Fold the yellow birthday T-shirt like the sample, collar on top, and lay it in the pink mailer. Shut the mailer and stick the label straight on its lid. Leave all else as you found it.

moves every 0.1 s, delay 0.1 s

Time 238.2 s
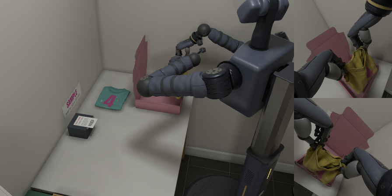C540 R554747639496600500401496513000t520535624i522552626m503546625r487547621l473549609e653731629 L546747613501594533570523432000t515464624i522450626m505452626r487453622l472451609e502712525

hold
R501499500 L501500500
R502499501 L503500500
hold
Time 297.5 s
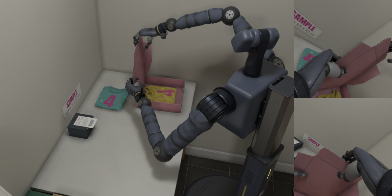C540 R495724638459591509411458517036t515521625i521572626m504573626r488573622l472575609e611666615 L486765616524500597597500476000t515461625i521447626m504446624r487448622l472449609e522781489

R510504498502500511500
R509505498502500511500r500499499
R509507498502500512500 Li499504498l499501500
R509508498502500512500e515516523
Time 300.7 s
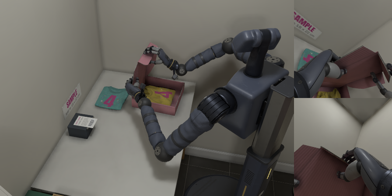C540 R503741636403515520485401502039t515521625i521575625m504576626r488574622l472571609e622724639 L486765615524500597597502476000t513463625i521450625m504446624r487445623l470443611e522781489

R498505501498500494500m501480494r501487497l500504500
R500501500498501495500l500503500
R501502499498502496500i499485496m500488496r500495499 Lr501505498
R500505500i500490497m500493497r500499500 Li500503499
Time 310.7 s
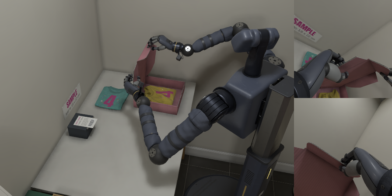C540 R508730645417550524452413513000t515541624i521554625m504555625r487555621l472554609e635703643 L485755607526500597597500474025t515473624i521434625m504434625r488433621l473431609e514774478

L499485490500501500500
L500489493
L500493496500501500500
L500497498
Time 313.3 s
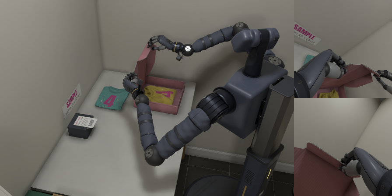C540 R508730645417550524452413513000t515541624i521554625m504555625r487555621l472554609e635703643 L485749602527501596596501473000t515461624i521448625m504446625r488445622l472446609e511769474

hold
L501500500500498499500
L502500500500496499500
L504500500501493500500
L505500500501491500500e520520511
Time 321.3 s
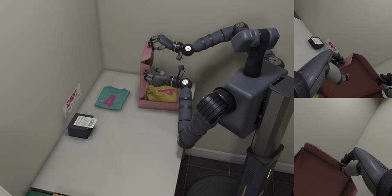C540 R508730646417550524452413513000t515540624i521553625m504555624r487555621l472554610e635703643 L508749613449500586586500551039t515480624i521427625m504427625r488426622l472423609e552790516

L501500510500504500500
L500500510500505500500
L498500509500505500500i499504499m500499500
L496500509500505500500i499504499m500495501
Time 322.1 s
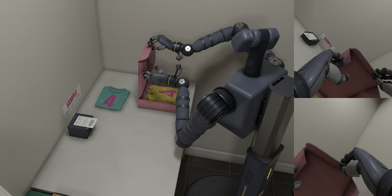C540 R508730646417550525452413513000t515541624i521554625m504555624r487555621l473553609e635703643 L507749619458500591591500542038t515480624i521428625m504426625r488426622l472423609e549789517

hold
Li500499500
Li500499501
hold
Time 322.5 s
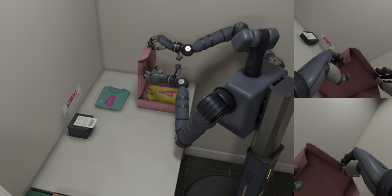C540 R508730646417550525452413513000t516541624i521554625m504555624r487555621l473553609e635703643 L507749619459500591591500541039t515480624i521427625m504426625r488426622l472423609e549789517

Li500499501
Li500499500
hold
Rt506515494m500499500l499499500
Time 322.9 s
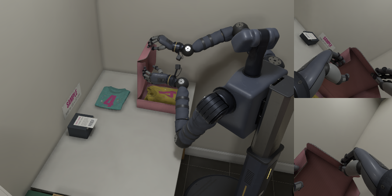C540 R508730646417550525452413513000t516541624i521554625m504555624r487554621l473553609e635703643 L507749619459500591591500541040t515480624i521426626m504426625r488426622l472423609e549789517

L499500503
L497500505
L496500506
L496500506
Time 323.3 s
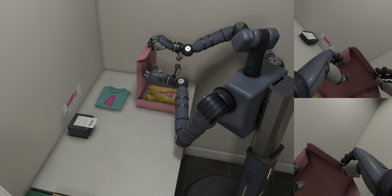C540 R508730646417550525452413513000t516541624i521554625m504555625r487554621l473553609e634703643 L506749620459500591591500541040t515480624i521425625m504426625r488426622l472423609e549788518

hold
L499500502
hold
hold
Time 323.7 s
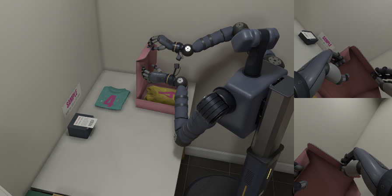C540 R508730646417550525452413513000t517541624i521555625m504555625r487554621l473553609e634703643 L506749621459500591591500541040t515480624i521425625m504426625r488426622l472423609e548788519

Rt504514494i499491496m501498499r500499500l499499499
hold
L500500500
L502500498i499501500
L504500494
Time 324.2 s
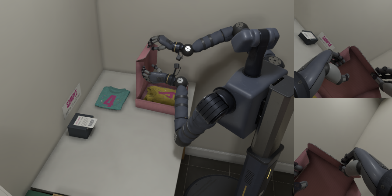C540 R508730646417550525452413513000t516541624i520554625m505555624r487554621l472552609e634703643 L506749621459500591591500541040t515480624i521425625m504426625r488426622l472423609e549788518

L505500490i500502500e498503491
L504500486
L502500482
L498500481500501501500
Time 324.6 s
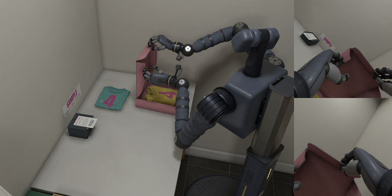C540 R508730645417550524452413513000t516541624i520554625m505555624r487554621l472552608e635703643 L508749616459500591591500541039t515480624i521426626m504426625r488426622l472423609e549790513

Rt503514495i500492497 L495500481500502501500i500499500
L492500481500503500500
L490500482500503500500
L491500482499503500500e488500478
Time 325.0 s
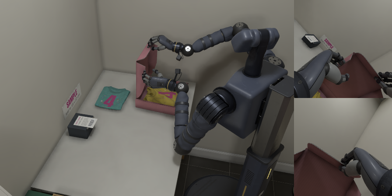C540 R508730645417550524452413513000t516541624i521554625m505555624r487554621l472552609e634703643 L505749608462500592592500538040t515480624i521426626m504426625r488426622l472423609e546791504

L494501481498504499500e489500476
L495502480498504499500e491500475
L496503480499504499500e491499474
L494504481498504499500
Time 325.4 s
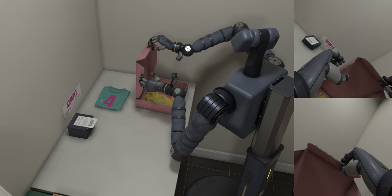C540 R508730645417550524452413513000t516541624i521554625m505555624r487554621l472553609e634703643 L503750600467503594595500533040t515480624i521426626m504426625r488426622l472423609e541791493

L492504483497505499500
L492505485497506500500
L491507485497506500500
L491507487498506499500
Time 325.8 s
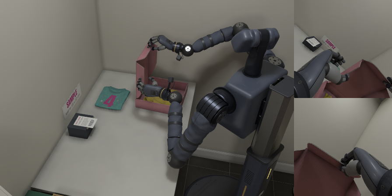C540 R508730645417550524452413513000t516541624i521554625m505555624r487554621l472553609e635703643 L500752592475507597597501525040t515480624i521426626m504426625r488426622l472423609e536788481

L491507490498505499500e486489477
Rt502513495r500498499l501499500 L493505493498503500500
L496504495498502500500
hold
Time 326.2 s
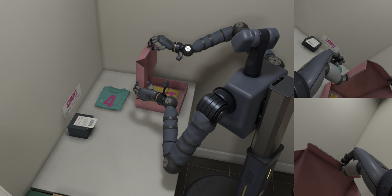C540 R508730645417550524452413513000t516541624i521554625m505555624r487554621l473553609e634703643 L497755588481510598598500519040t515480624i521426626m504426625r488426622l472423609e531785474

L499500499500501500500
hold
hold
hold
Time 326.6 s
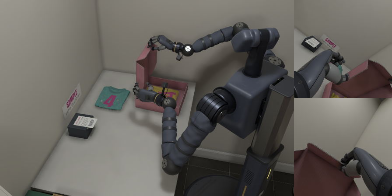C540 R508730645417550524452413513000t516541624i521554625m505555624r487554621l473553609e634703643 L497755588483510598598500517040t515480624i521426626m504426625r488426622l472423609e531784473

hold
Ri499491497l499500500
Re505515503
Re509529505
Re508534504 Le500501501
Re507533502
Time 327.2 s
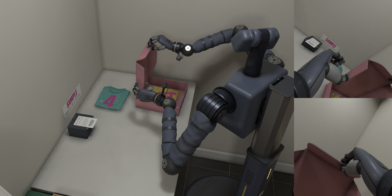C540 R508729645417550524452413513000t516541624i521554625m505555624r487554621l473553609e637712644 L496755588483510598598500517040t515480624i521426626m504426625r488426622l472423609e531784473

Re505533500 Le499502502
Re503533498
Re503530497
Re502530496
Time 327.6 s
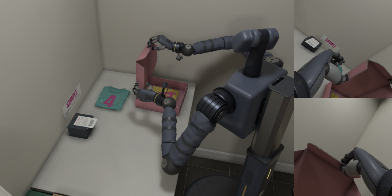C540 R508729645417550524452413513000t516541624i521554625m505555624r487554621l472553609e639725644 L496755588483510598598500517040t515480624i521426626m504426625r488426622l472423609e531784473

Re499531494
Re499529493
Re498527492
Re497526491
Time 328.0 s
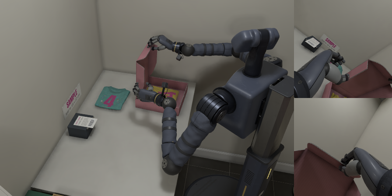C540 R508729645417550524452413513000t516541624i521554625m505555624r487554621l472553609e639737641 L497755588483510598598500517040t515480624i521426626m504426625r488426622l472423609e531784473

Re496526490
Re496526489
Re495523489
Re494522488
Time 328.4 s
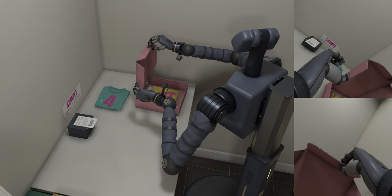C540 R508729645417550524452413513000t516541624i521554625m505555624r487554621l472553609e637748637 L497755588483510598598500517040t515480624i521426626m504426625r488426622l472423609e531784473

Rt501510497i500493497m500499500l500499500e494520488 Lt500496500i500505500m500504500r500505500l500505500
Rt500503499i500498499r500499500 L499501500499501501500m500505500
Rt500499500i500501500m500501500r500501500l500501500 L497502500499502502500t500496500i500506500m500505500r500505500l500505500
R500501500499500499500t500498500i500502500m500502500r500502500l500502500 L494503499498504504500t500496500i500506500m500505500r500505500l500505500
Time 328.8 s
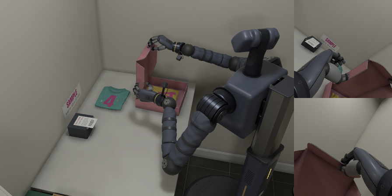C540 R508729645417550524452413513000t516540624i521555625m505555625r487554621l473553609e636752634 L496755588484511598599502516032t515477624i521430626m504430625r488430622l472427609e530784472

R500501500499500498500t500497500i500503500m500504500r500504500l500502499 L491504498496506506500i500506500m500505500r500505500l500505500
R500500500499500497500t500496500i500504500m500505500r500505500l500505500 L489506498495509508500t500497500i500506500m500505500r500505500l500505500
R500499500499500497500t500487500i500513500m500512500r500512500l499514500 L489507499495510510500t500496500i500506500m500505500r500506500l500505500
R500499499499501496500t499480500i500520500m500515501r500517500l499522501 L490506499495510510500t500496500i500506500m500505500r500505500l500505500
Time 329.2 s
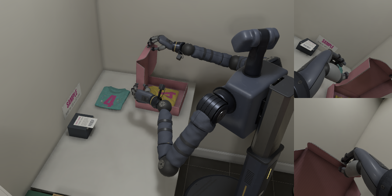C540 R508730645418553524449415514008t516536624i521559625m505560624r487559621l473558609e636749636 L493758587493515599599512505022t515474624i521437626m504436625r488436622l472433609e524777464

R500499499499501495500t499474500i500524500m500525501r500521501l500523501 L490506499495510509500t500496500i500506500m500505500r500506500l500505500e482479485
R500499499499501494500t499475500i500523500m500520501r500524501l499522499 L490506500495509509500t500496500i500506500m500505500r500506500l500505500e482479487
R500499498498500495500t500483500m499517500r501516500l501514499 L491506500495509510500t500496500i500506500m500505500r500506500l500505500e485481490
R500500498498500495500r501510499l500510498 L491506500495510510500t500496500i500506500m500505500r500506500l500505500e487483492
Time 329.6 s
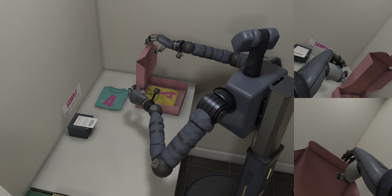C540 R508730645423559524443419517064t515507625i521588626m505586626r487586622l472586609e636744638 L489760587504522597596527490011t515469624i521445626m504442626r488443622l472440609e517768459

R501500498498501494500 L491506500495510510500t500496500m500506499r500505500l500505500
R500500498498501494500r500502500 L492505501494510510500t500495500m500505500l500505500
R500500498499501494500 L492506501494510510500t500495500
R500501498499501494500 L492506501495509509500t500495500m500502500
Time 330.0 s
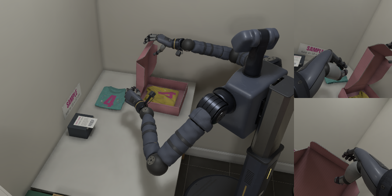C540 R508730644429566523437425520075t515502625i521592626m504592625r488592621l472593608e635739640 L485763587515532594588539473000t515464624i521449626m504448625r488449622l472446609e511762457

R500500498498501495500 L493506501495509509500t500495500
R500500498498500495500 L493506501495510510500
R500499498498500494500 L493507502495510510500t500495498i500504498m500501499
R500499499498501494500 L493507502495510509500t501491497i500506498m500502499
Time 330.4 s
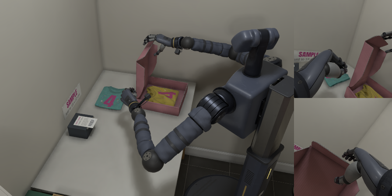C540 R508731643434572521431431522075t515502625i521592626m504592625r488592622l472593608e633734641 L482767588523541588576549457000t515460625i521448626m504450625r488449622l472447609e507757458

R499499498498500494500 L492506502494509509500t501490496i499507497m500503499
R498499498498500494500 L492507503494509510500t500497499i499503499m500501500
R498499498498500494500 L492507504495510510500
R497499498498500494500 L492508505495510509500i500503499
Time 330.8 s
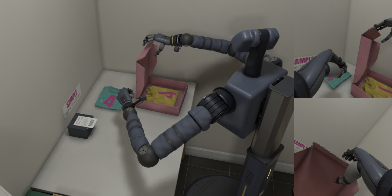C540 R508731642442579520425438524075t515502625i521592626m504592625r488592622l472593608e631729641 L479770589528552580561555443000t515459624i521449626m504451625r488449622l472447609e503752461

R496499499498500495500 L492507506495510510500
R496499499498500495500 L493507507495510510500
R497499498498500494500 L494508507494509509500
R497499498499500494500 L494508508494509510500
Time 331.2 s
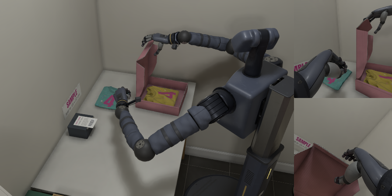C540 R507731642448584517420446526075t515502625i521592626m504592625r488592622l472593608e627725641 L476774591532562571543557431000t515459624i521449626m504451625r488449622l472447609e499749468

R496499498499500494500 L495508508495510510500
R496499498498500494500 L496508508495510510500
R496499498498500494500 L497508509495509510500
R496499499498500494500 L498508510495509509500
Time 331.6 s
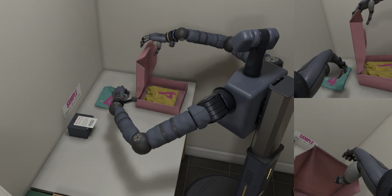C540 R505731641456589515415454527075t515502625i521592626m504592625r488592622l472593608e623721640 L474778594531573561524557421000t515459624i521449626m504451625r488449622l472447609e496748476

R497499498498500494500 L500509510494510509500
R496499497498500494500 L500509510494510510500
R496501497498500493500 L500509511495509510500
R496501497498500493500 L500510512495509510500
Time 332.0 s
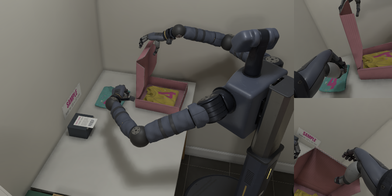C540 R504731639465593512412463529075t515502625i521592626m504592625r488592622l472593608e618717638 L474783598528581551504552415000t515459624i521449626m504451625r488449622l472447609e495747486

R496500497498500494500 L501510513495510510500
R497501498498500494500 L501509513495509509500
R497501498498500495500 L501508511496507507500
R498500498499500497500 L500505508497505505500
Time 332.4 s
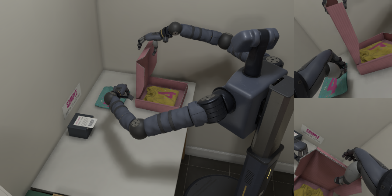C540 R502731638474596509408473530075t515502625i521592626m504592625r488592622l472593608e614714635 L474787604523588541485545412000t515459624i521449626m504451625r488449622l472447609e494746496

R499500499500500498500 L500503505498503503500
hold
L501500500500500501500
hold
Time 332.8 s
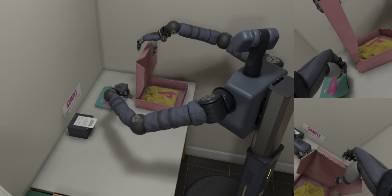C540 R502731638477597508408475530075t515502625i521592626m504592625r488592622l472593608e613714635 L474789605521590538480542411000t515459624i521449626m504451625r488449622l472447609e494745499

hold
R500501500500501499500
R500503499499501498500
R500506498499500498500
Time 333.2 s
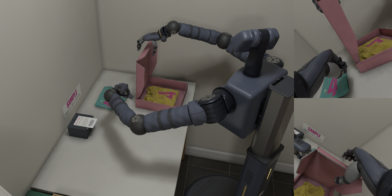C540 R502732638478597508408476530075t515502625i521592626m504592625r488592622l472593608e612713634 L474789605520590538480542411000t515459624i521449626m504451625r488449622l472447609e494745498

R501509498499500497500
R502512497498500495500
R503513496498500495500
R507511494499500496500
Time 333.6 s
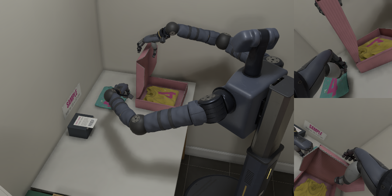C540 R503736637483598506407482531075t515502625i521592626m504592625r488592622l472593608e611715634 L474789605520590538480542411000t515459624i521449626m504451625r488449622l472447609e494745498

R512508494499500497500
R515504494
R517501495e514500508
R517500495e515499508 Le501503501
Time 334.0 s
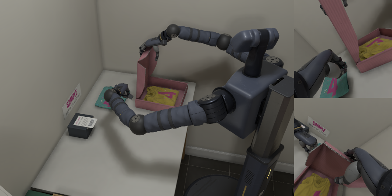C540 R508739634487599505406486531075t515502625i521592626m504592625r488592622l472594608e616716636 L474789605521590538480542411000t515459624i521449626m504451625r488449622l472447609e494745499

R517501495e516500508
R516503495
R516502495
R517504495
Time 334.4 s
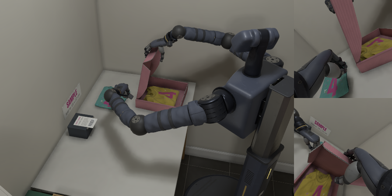C540 R515740632486599505406486531075t515502625i521592626m504592625r488593622l472593608e622716639 L474789605521590538480542411000t515459624i521449626m504451625r488449622l472447609e495746499

R517504495
R516505495i500499500
R515505495m501499500
R515506495
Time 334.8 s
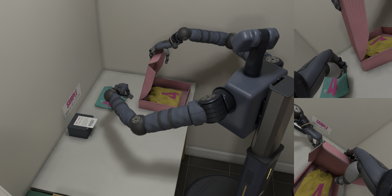C540 R522742630486599505406485531075t515502625i521592625m504592625r488593622l472594608e628718642 L474789605521590538480542411000t515459624i521449626m504451625r488449622l472447609e495746499

R516507495m500499500
R516507495
R515508495l501500500
R515508495
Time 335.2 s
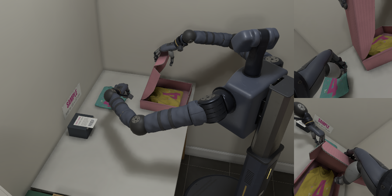C540 R529745628486599505406485531075t515502625i521592625m504592625r488593622l472593608e634721643 L474789605521590538480542411000t515459624i521449626m504451625r488449622l472447609e495746499

R515509495
R515509496
R514509496l499500500
R512508496
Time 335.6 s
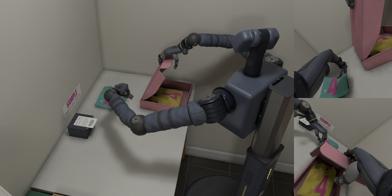C540 R535748626486599505406485531075t515502625i521592625m504592625r488593622l473594608e639723644 L474789605521590538480542411000t515459624i521449626m504451625r488449622l472447609e495746499

R510508496
R507506497
R504504499
R502502500
